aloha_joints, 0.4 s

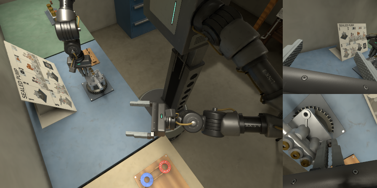R joints 93 10 -119 87 -62 4 -83, 535 -112 117, 0 0 -100, 94 -33 0, 9. L joints -30 76 -7 133 18 -3 -127, 457 332 304, 84 -54 -7, -55 -84 -5, 110. Torso joints 870. Base. Camera 553 571 868, -26 -47 -84, -88 48 1
[-0.515, 1.331, -0.129, 2.321, 0.315, -0.050, -2.215, 1.00, 1.624, 0.180, -2.074, 1.526, -1.082, 0.077, -1.455, 0.08, 0.870, 0.000, 0.000, 0.000]

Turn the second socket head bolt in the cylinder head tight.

[-0.524, 1.334, -0.125, 2.323, 0.321, -0.050, -2.217, 1.00, 1.546, 0.217, -1.920, 1.511, -1.214, 0.000, -0.503, 0.00, 0.870, 0.000, 0.000, 0.000]
